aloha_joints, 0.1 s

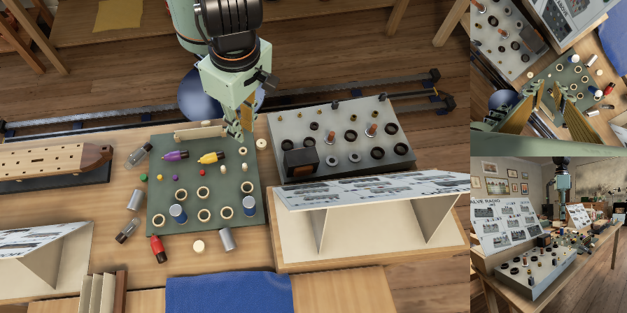R joints 32 36 111 0 33 -39, 633 -380 237, 0 0 -100, 13 -99 0, 27. Torso joints 153. Base. Camera 963 -644 880, -39 27 -88, 68 73 -8
[0.562, 0.623, 1.934, 0.002, 0.583, -0.689, 0.15, 0.153, 0.000, 0.000, 0.000]

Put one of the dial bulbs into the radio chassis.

[0.562, 0.618, 1.933, 0.002, 0.590, -0.689, 0.15, 0.136, 0.000, 0.000, 0.000]
